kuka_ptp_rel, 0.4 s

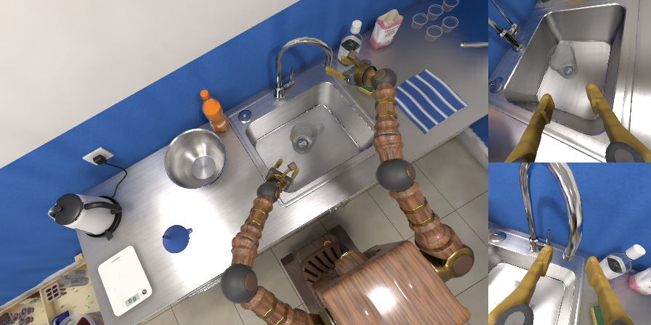R joints 128 -13 -54 62 98 -49 116, 739 -329 1167, 87 10 -49, 11 -99 -1, 56. L joints 137 18 40 100 -26 -16 149, 544 6 1014, 39 -59 -71, -88 -47 -9, 55. Torso joints 316. Camera 264 181 2046, 35 -4 -93, -48 -86 -15

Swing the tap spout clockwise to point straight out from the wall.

R: PTP_REL {A1 -6.07, A2 4.13, A3 -0.54, A4 -12.61, A5 -3.66, A6 2.51, A7 7.62}
L: PTP_REL {A1 0.09, A2 0.05, A3 -0.03, A4 0.14, A5 -0.01, A6 0.06, A7 0.02}
